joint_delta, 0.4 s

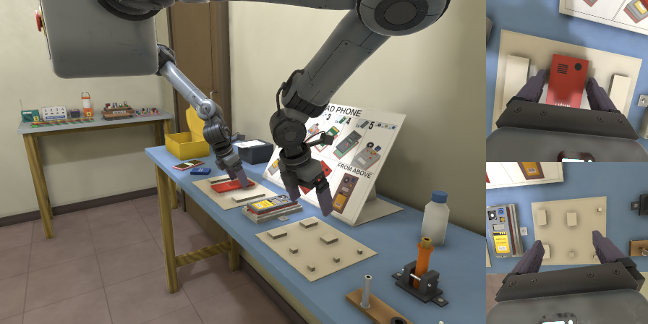R joints 83 48 -125 122 -42 -43 -36, 400 -209 1052, 39 4 -92, 10 -99 0, 94. L joints 63 47 -113 101 -28 -42 -55, 454 241 957, 42 0 -91, -1 -100 0, 79. Torso joints 671. Base. Camera -99 -756 1382, 47 83 -30, 86 -50 -2

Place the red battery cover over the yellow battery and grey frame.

L500500500500500500500484 B500500500
